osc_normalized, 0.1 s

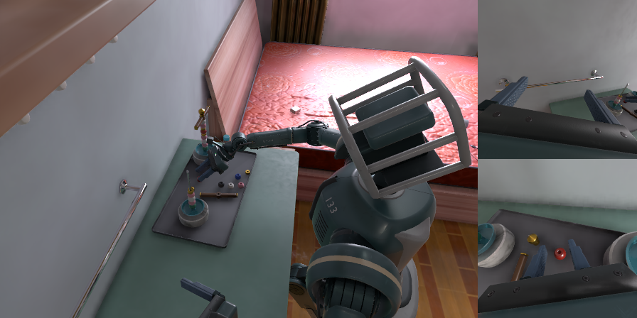R 624 -238 823, 63 48 -61, 59 -81 -2, 42. L 367 394 1157, 98 -16 -14, -19 -97 -16, 110. Base. Camera 151 594 1769, 26 -69 -68, -94 -34 0

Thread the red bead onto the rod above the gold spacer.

[0.001, -0.001, -0.035, 0.000, 0.000, 0.000, 0.24, 0.000, 0.000, 0.000, 0.000, 0.000, 0.000, -1.00, 0.000, 0.000, 0.000]
